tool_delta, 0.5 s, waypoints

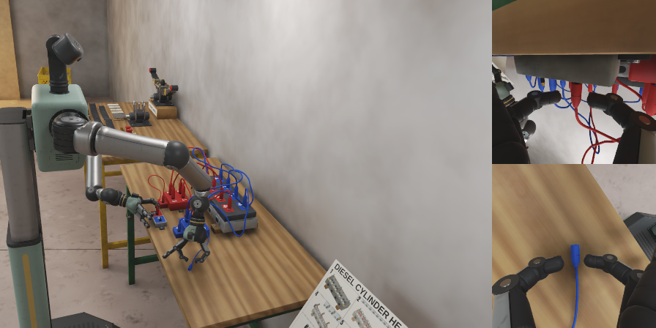R -126 995 1361, -7 91 -40, -99 -2 11, 24, tips 0 -22 129, 23 103 129, 0 20 131, -23 103 129. L -327 976 1712, 98 20 -6, 8 -9 99, 31, tips 0 25 128, 23 -103 129, 0 -23 130, -23 -102 129. Base. Camera 1026, 3 38 92, 100 -9 0

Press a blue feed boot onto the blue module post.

R500501500500500500501t500500500i500500500m500500500r500500500 L482544405512524503499t500500500i500500500m500500500r500500499 B500500500
